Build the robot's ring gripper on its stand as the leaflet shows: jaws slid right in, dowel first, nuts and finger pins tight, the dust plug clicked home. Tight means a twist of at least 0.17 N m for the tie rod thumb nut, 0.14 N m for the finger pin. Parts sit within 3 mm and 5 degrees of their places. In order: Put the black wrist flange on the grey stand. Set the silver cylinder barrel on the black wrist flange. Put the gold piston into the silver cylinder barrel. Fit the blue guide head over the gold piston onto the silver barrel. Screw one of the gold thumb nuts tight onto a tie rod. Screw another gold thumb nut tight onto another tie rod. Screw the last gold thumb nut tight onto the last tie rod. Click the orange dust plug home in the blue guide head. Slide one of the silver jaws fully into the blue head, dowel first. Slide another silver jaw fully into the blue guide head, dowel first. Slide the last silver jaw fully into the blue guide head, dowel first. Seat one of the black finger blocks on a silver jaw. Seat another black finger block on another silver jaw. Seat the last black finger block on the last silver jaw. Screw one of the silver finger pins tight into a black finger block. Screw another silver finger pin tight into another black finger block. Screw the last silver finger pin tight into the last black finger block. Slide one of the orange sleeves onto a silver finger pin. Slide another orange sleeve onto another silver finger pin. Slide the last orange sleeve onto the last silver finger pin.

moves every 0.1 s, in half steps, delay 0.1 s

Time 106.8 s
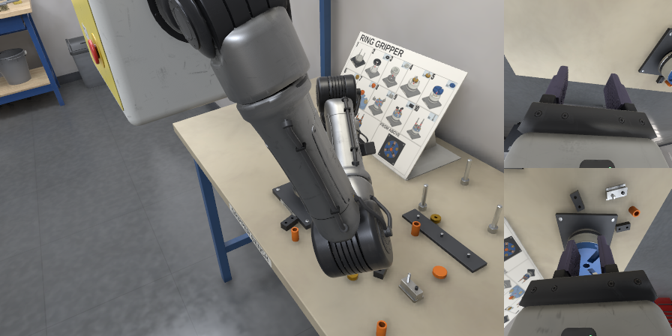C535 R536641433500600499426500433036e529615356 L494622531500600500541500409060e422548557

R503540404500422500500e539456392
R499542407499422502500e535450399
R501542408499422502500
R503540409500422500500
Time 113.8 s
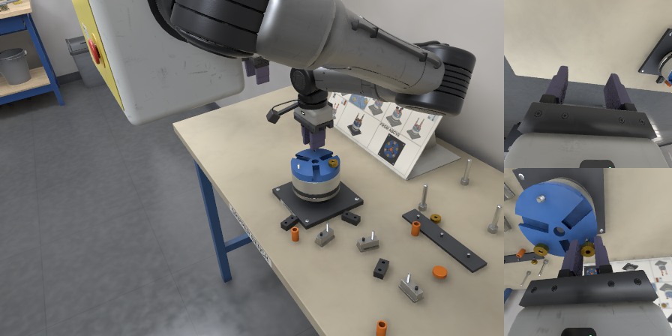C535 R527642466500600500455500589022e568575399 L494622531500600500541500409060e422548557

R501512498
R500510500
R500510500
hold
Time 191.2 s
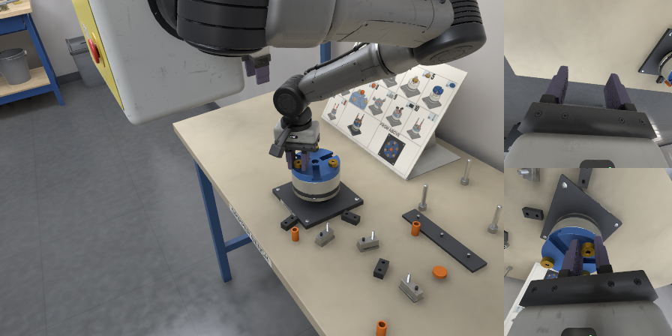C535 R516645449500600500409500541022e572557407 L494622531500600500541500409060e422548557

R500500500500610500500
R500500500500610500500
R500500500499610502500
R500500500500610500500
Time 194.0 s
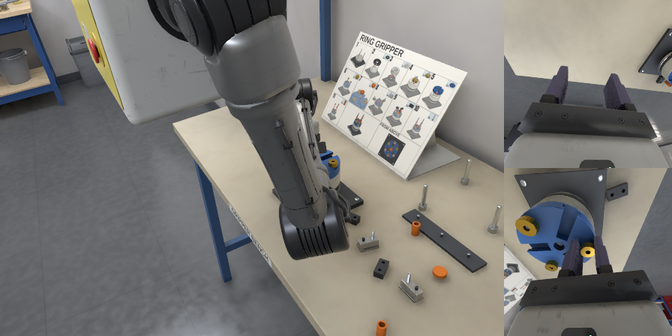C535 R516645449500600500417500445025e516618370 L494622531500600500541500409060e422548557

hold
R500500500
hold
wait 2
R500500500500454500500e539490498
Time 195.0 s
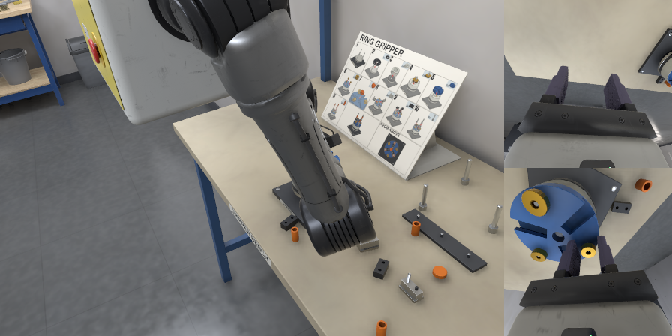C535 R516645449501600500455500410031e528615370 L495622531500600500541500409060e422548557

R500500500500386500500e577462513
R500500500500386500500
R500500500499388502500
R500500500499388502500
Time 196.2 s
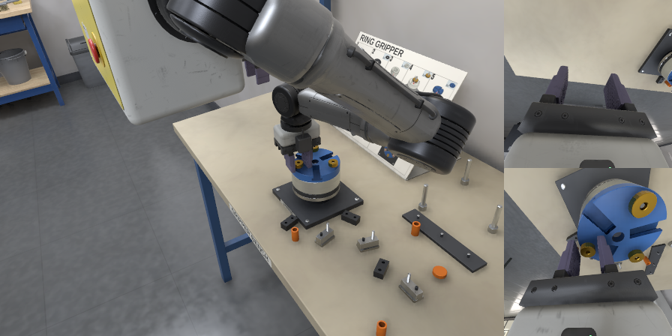C535 R516645449501600500591499541031e564588384 L495622531500600500541500409060e422548557

R500500500499388502500
R499498502500386500500e524446540
R500500500500386500500
R500498500500386500500
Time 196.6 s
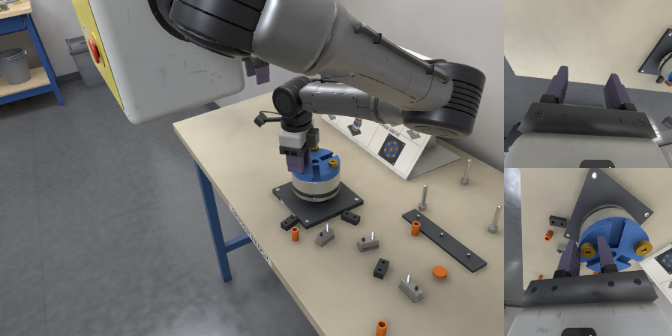C535 R516646449500600500533500595031e569577391 L494622531500600500541500409060e422548557

R500500500499388502500
R500500500500386500500
R500500500500386500500
R500498500500386500500
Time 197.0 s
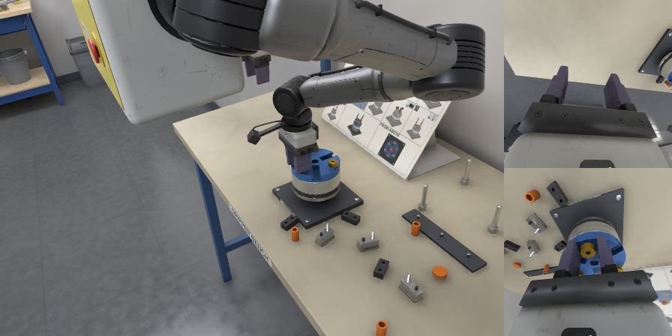C535 R516646449500600500453500588031e572567399 L494622531500600500541500409060e422548557

R500498500500388500500
R500500500500388500500
R500500500499394502469e498468526
R502500501500432500500
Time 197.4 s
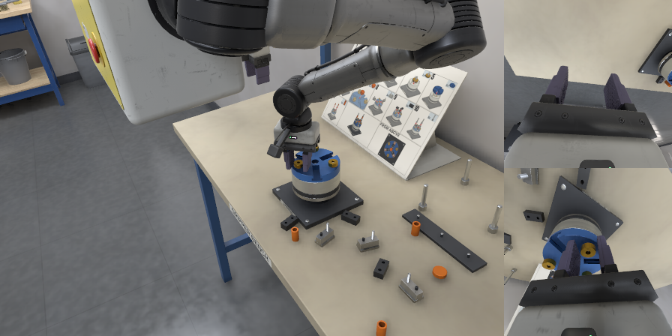C535 R516645449500600500404500527031e572556408 L494622531500600500541500409060e422548557

R500500500
hold
hold
hold
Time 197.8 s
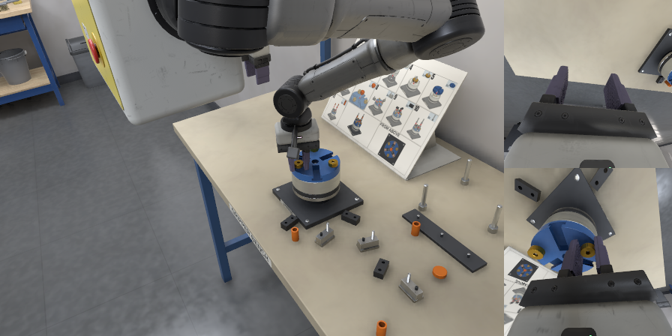C535 R516646449500600500400500497022e572554410 L494622531500600500541500409060e422548557

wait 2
R500500500500544500500
R500500500500586500500
R500500500500608500500
R500500500500610500500
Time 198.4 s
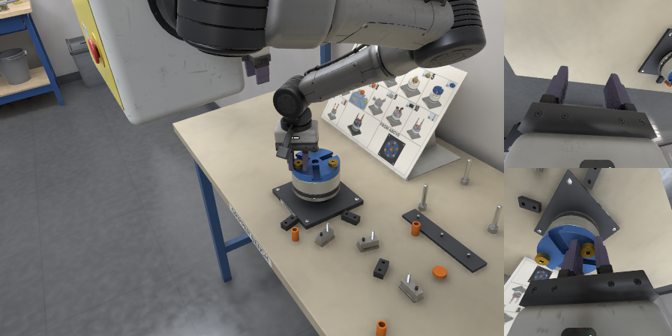C535 R516646449500600500403500526022e572558406 L494622531500600500541500409060e422548557

R500500500499610502500
R500500500499610502500
R500500500500612500500
R500500500500612500500
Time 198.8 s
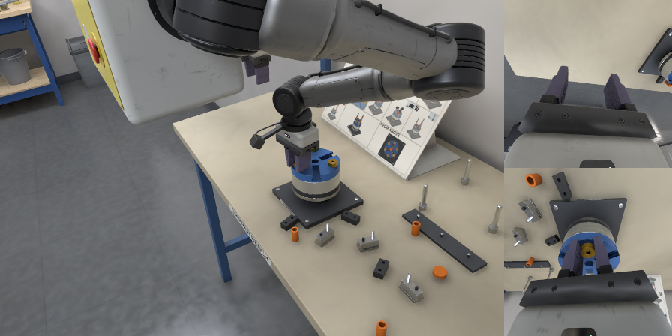C535 R516646449500600500451500587022e572569398 L494622531500600500541500409060e422548557

R500500500500610500500
R500500500500610500500
R500500500500610500500
R500500500500610500500
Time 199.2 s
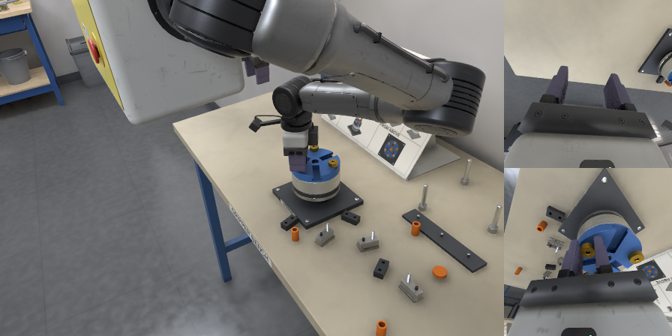C535 R516646449500600500528500596022e568580389 L494622531500600500541500409060e422548557

R500500500500610500500
R500500500500610500500
R500500500500610500500
R500500500500610500500
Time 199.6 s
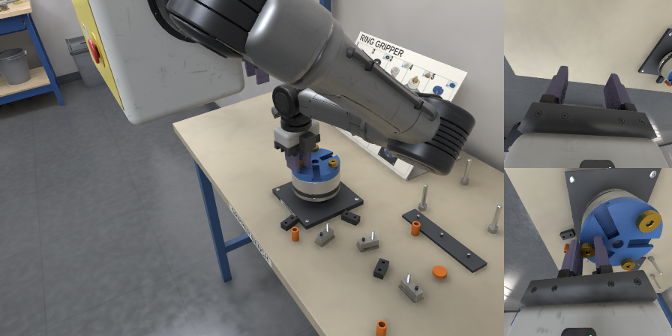C535 R516646449500600500588500547022e561591382 L494622531500600500541500409060e422548557

R500500500500610500500e458544473
R500500500500610500500
R500500500500612500500
R500500500500610500500
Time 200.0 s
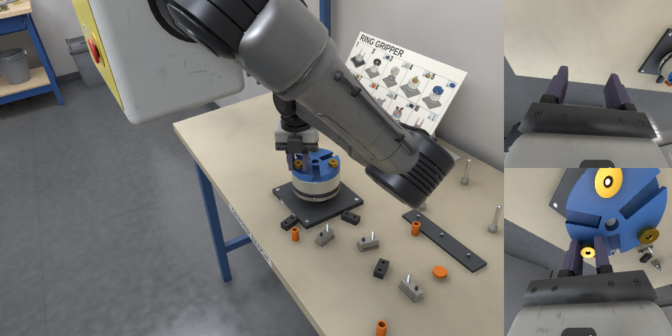C535 R516646449500600500595500470022e552600376 L494622531500600500541500409060e422548557

R500500500500610500500e445540480
R500500500500610500500
R500500500500610500500
R500500500500610500500
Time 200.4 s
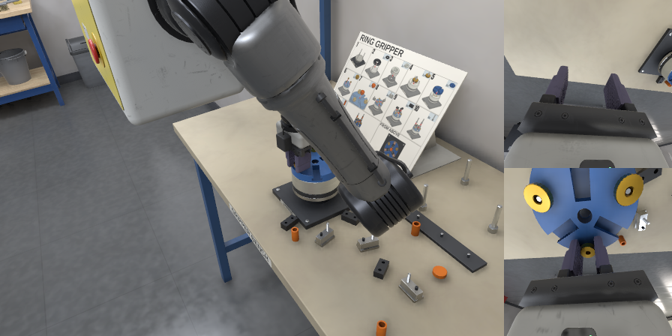C535 R516646449500600500545500411022e540609372 L494622531500600500541500409060e422548557

R500500500500610500500e430530491
R500500500500610500500
R500500500500610500500
R500500500500604500510e423522500
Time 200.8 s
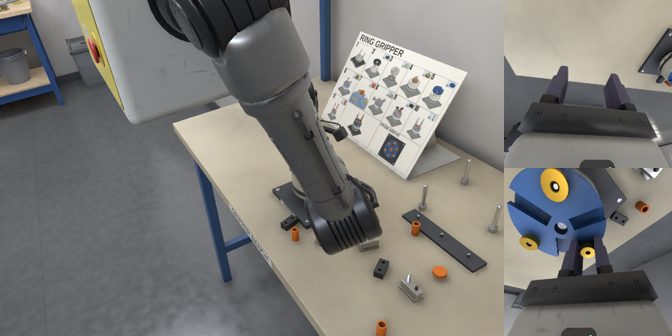C535 R516646449500600500468500405022e525616369 L494622531500600500541500409060e422548557

R500500500500568500509
hold
R500500500500504500500
hold
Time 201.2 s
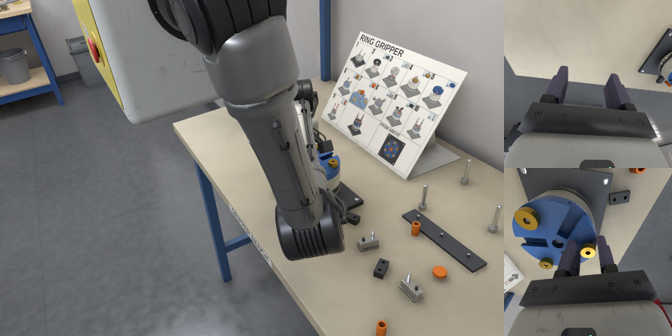C535 R516646449500600500426500432032e515619369 L494622531500600500541500409060e422548557

hold
hold
hold
R500500500500454500500
R500500500500408500500
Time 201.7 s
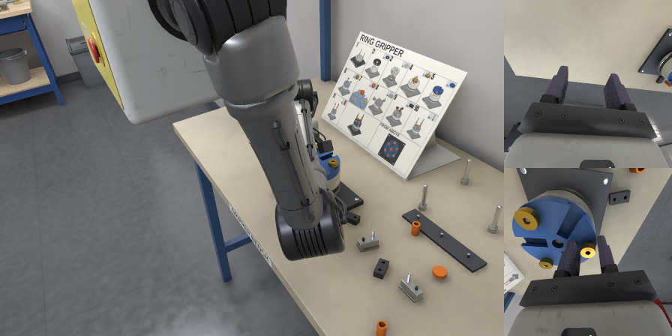C535 R516646449500600500428500431031e515619369 L494622531500600500541500409060e422548557

R504500500500386500500e589474502
R502500501500384500500
R500500500500386500500
R498500499500386500500e575462512
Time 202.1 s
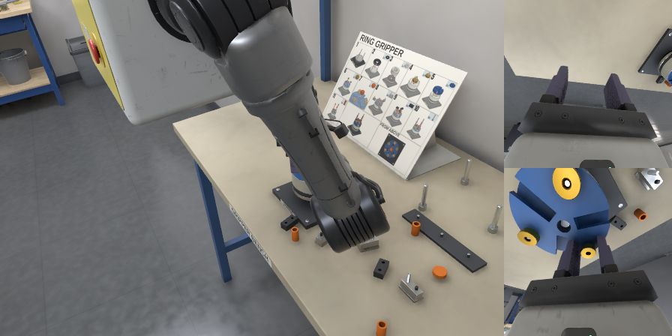C535 R516646449500600500500500400031e530614370 L495622531500600500541500409060e422548557

R500500500499386502500
R502498501499388502500
R500500500499388502500
R498500499500386500500e560454523
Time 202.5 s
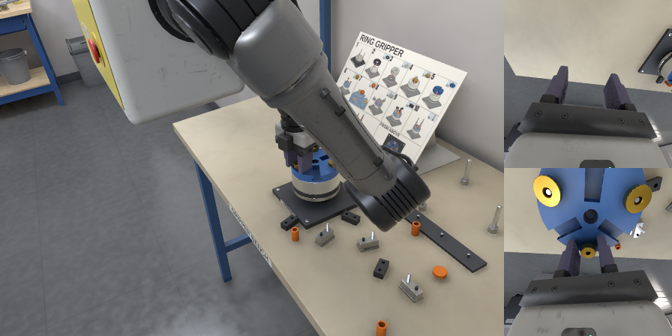C535 R516646449500600500573500432031e544606373 L495622531500600500541500409060e422548557

R500500500500386500500
R502498501500388500500
R500500500499388502500
R500500500499386502500
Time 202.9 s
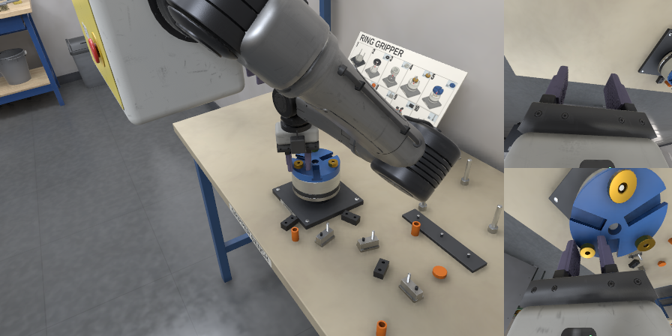C535 R516646449501600500600499507031e556597378 L494622531500600500541500409060e422548557

R500500500499386502500e543448534
R500498500500386500500
R500498500500388500500
R500500500500388500500
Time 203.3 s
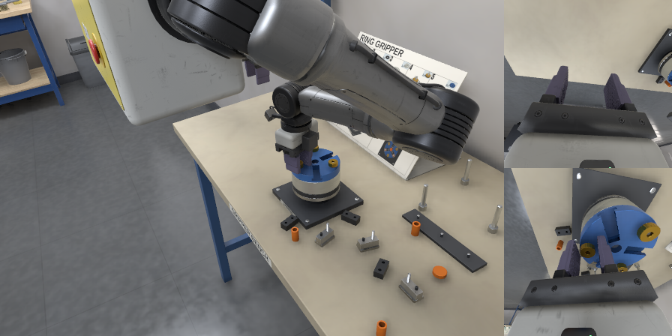C535 R516646449500600500563500578031e565586385 L495622531500600500541500409060e422548557

R500500500499386502500
R500498500499386502500
R500498500500388500500
R499500502500388500500e515444544
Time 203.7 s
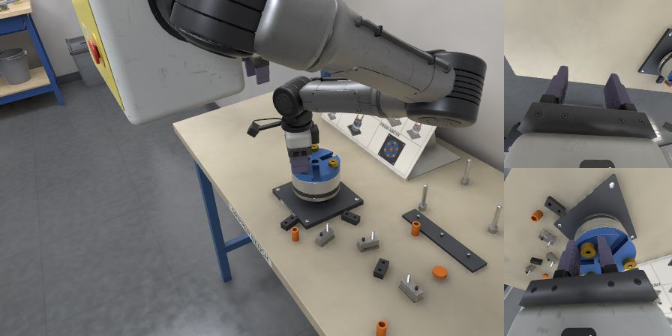C535 R516646449500600500487500599031e570576392 L495622531500600500541500409060e422548557

R500500500500386500500
R502498501500386500500
R500500500500388500500
R500500500499388502500
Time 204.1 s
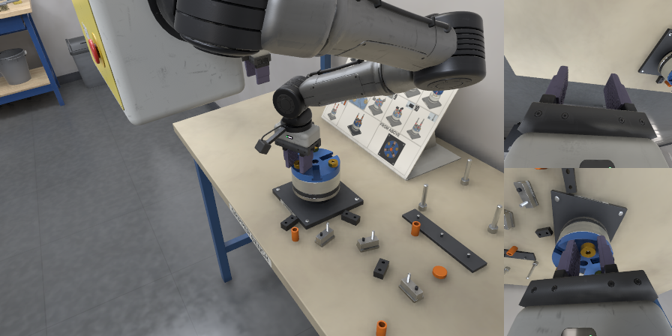C535 R516646449500600500419500558031e572565401 L494622531500600500541500409060e422548557

R500500500499386502500
R500498500500394500469e498468526
R500498500500432500500e500494504
R498500499
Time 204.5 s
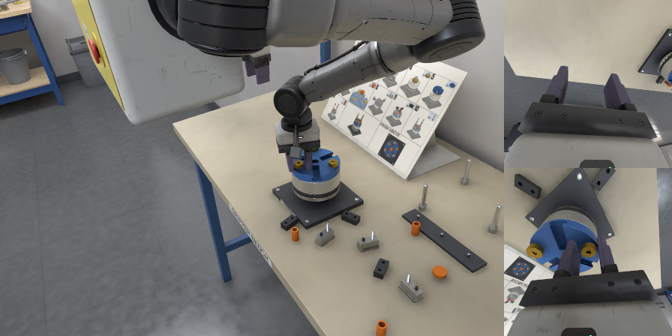C535 R516646449500600500401500486031e572555409 L495622531500600500541500409060e422548557

hold
hold
hold
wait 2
R502500501500544500500
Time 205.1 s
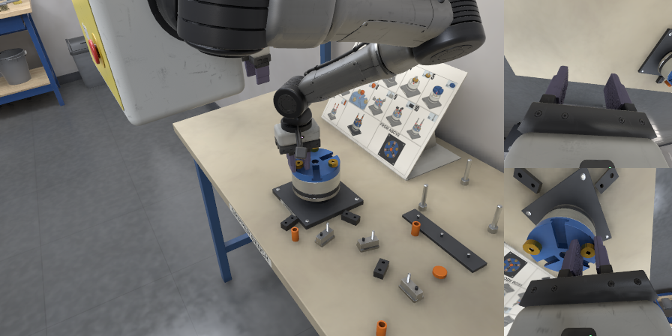C535 R516646449500600500402500481022e572556409 L494622531500600500541500409060e422548557

R502500501500586500500
R502500501500608500500
R502500501500610500500
R502500501500610500500
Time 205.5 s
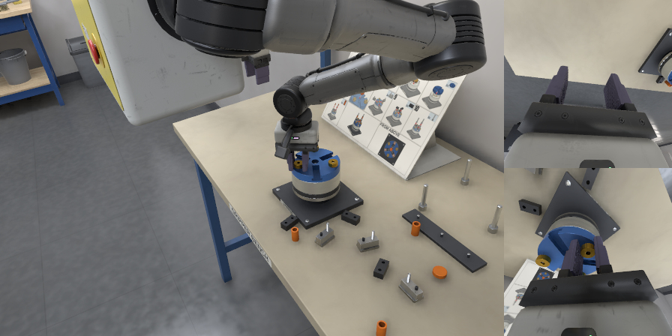C535 R516646449500600500405500530022e572563403 L494622531500600500541500409060e422548557

R502500501500610500500
R502500501500610500500
R502500501500610500500
R502500501500612500500
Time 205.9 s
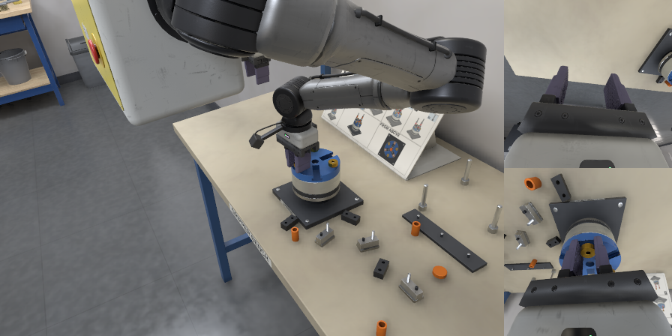C535 R516646449500600500454500589022e571573394 L494622531500600500541500409060e422548557

R502500501500612500500
R502500501500610500500
R502500501500610500500
R502500501500610500500
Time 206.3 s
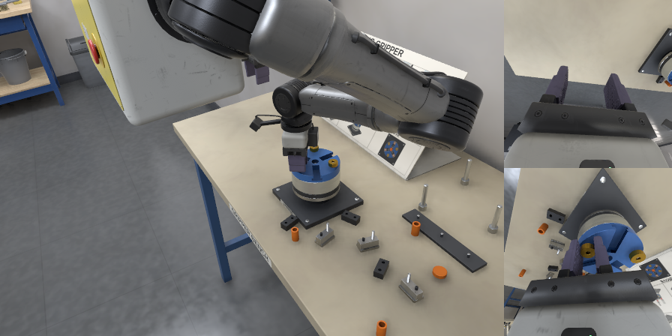C535 R516646449500600500532500595022e566584386 L494622531500600500541500409060e422548557

R502500501500610500500
R500500500500610500500
R501500498500610500500
R500500500500610500500
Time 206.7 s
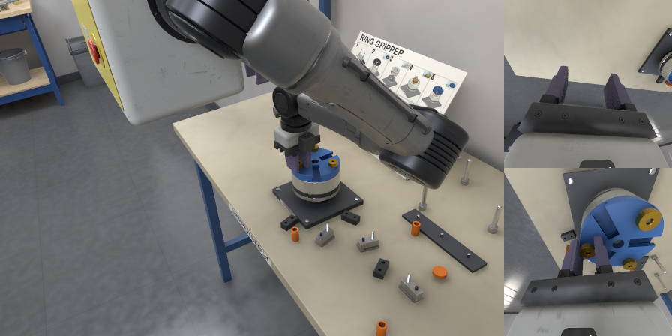C535 R516646449500600500590500544022e559594379 L494622531500600500541500409060e422548557

R500500500500610500500e454540476
R500500500500610500500
R500502500500612500500
R500502500500610500500
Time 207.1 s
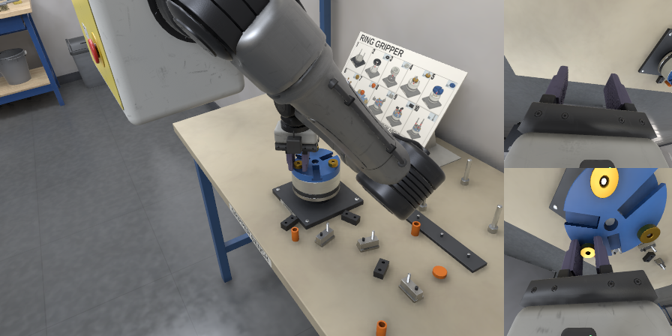C535 R516646449500600500594500466022e549603374 L494622531500600500541500409060e422548557

R500502500500610500500
R500502500500610500500e435536486
R500502500500610500500
R500502500500610500500
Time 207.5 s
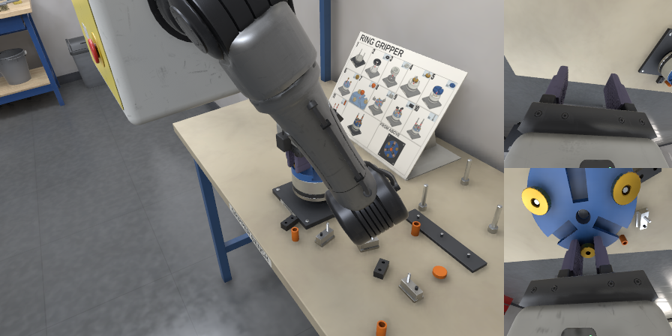C535 R516646449500600500542500409022e535612371 L494622531500600500541500409060e422548557

R500502500500610500500e424528494
R500502500500610500500
R500502500500604500510
R500502500500568500509
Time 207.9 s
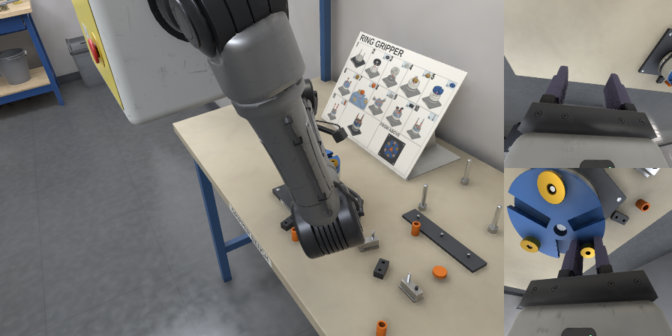C535 R516646449500600500464500407022e519618369 L494622531500600500541500409060e422548557

R500502500500526500500
R500502500500504500500
hold
hold
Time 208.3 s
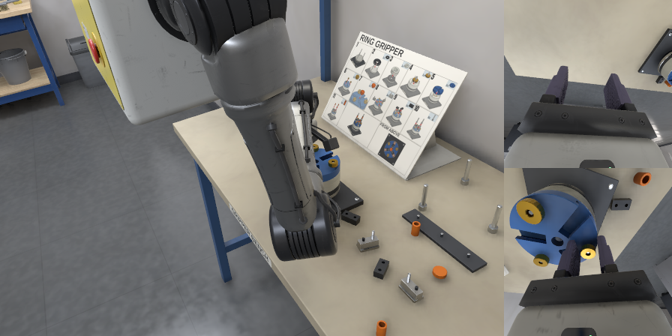C535 R516646449500600500437500422031e512619370 L495622531500600500541500409060e422548557

R499498502
hold
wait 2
R500500500500454500500e542490497
R500500500500408500500
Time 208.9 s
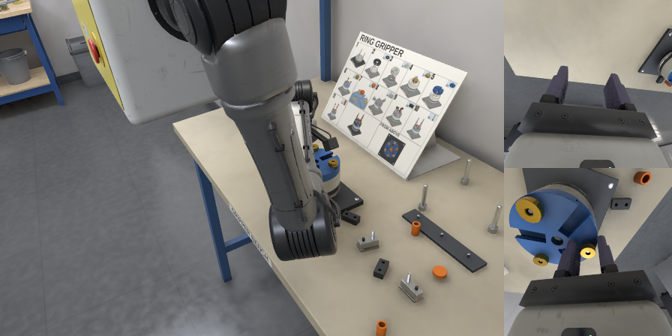C535 R516646449500600500438500422031e512619370 L494622531500600500541500409060e422548557

R504500500500386500500
R500500500500384500500e587472502
R498500499500386500500
R503500499499388502500
